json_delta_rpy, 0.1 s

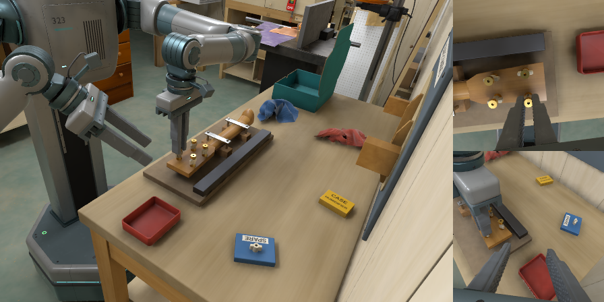R 602 -132 178, 43 58 -70, 80 -60 0, 62. L 562 9 103, 0 0 -100, 17 -99 0, 13. Base. Camera 1084 -479 581, -50 67 -56, 76 65 10

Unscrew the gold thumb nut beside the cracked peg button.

{"left": {"rotation": {"roll": 0.0, "pitch": 0.0, "yaw": 11.8}, "grip": 0.00}}
